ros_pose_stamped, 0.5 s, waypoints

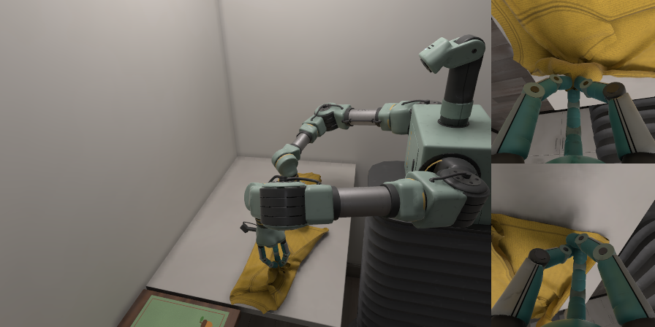R 421 -125 51, -31 8 -95, -89 33 32, 1, tips 0 -1 145, 11 -8 147, 9 6 140. L 457 163 95, -17 2 -99, 28 -96 -7, 1, tips 0 9 146, 9 -5 146, -7 -3 147. Base. Camera 242 904 871, 31 -82 -48, -95 -31 -10
right_pose: {position: {x: 0.4213, y: -0.1245, z: 0.0507}, orientation: {x: 0.566, y: -0.809, z: -0.122, w: 0.104}}
right_gripper: {position: 0.0015}
right_thumb: {thumb_x: 0.0000, thumb_y: -0.0015, thumb_z: 0.1451}
right_index: {index_x: 0.0113, index_y: -0.0084, index_z: 0.1469}
right_middle: {middle_x: 0.0085, middle_y: 0.0063, middle_z: 0.1398}
left_pose: {position: {x: 0.4565, y: 0.1633, z: 0.0947}, orientation: {x: -0.985, y: -0.147, z: 0.083, w: 0.024}}
left_gripper: {position: 0.0014}
left_thumb: {thumb_x: 0.0000, thumb_y: 0.0092, thumb_z: 0.1459}
left_index: {index_x: 0.0085, index_y: -0.0047, index_z: 0.1459}
left_middle: {middle_x: -0.0066, middle_y: -0.0027, middle_z: 0.1469}
base: {forward: 0.0000, left: 0.0000, turn_left: 0.000}

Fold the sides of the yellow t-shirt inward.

right_pose: {position: {x: 0.4361, y: -0.1254, z: 0.0396}, orientation: {x: 0.446, y: -0.858, z: -0.172, w: 0.189}}
right_gripper: {position: 0.0000}
right_thumb: {thumb_x: 0.0000, thumb_y: -0.0025, thumb_z: 0.1455}
right_index: {index_x: 0.0005, index_y: -0.0023, index_z: 0.1450}
right_middle: {middle_x: -0.0015, middle_y: 0.0024, middle_z: 0.1440}
left_pose: {position: {x: 0.4952, y: 0.1606, z: 0.0657}, orientation: {x: -0.984, y: -0.042, z: 0.168, w: 0.035}}
left_gripper: {position: 0.0392}
left_thumb: {thumb_x: 0.0000, thumb_y: -0.0188, thumb_z: 0.1260}
left_index: {index_x: -0.0259, index_y: 0.0147, index_z: 0.1140}
left_middle: {middle_x: 0.0291, middle_y: 0.0163, middle_z: 0.1116}
base: {forward: -0.0001, left: 0.0000, turn_left: 0.000}
